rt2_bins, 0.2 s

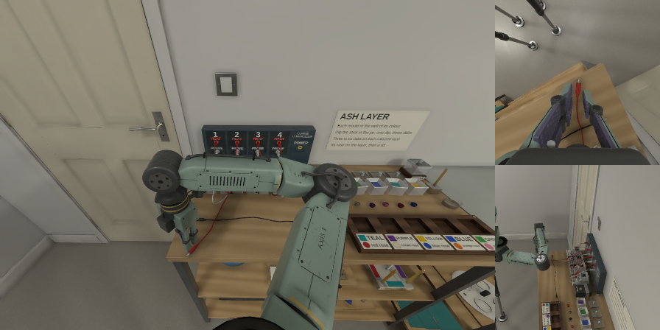R 512 180 874, -3 2 -100, 49 87 0, 18. Base. Camera 243 2 1338, 81 1 -59, 2 -100 0

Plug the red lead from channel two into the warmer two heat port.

0 131 126 123 128 128 125 218 128 128 128
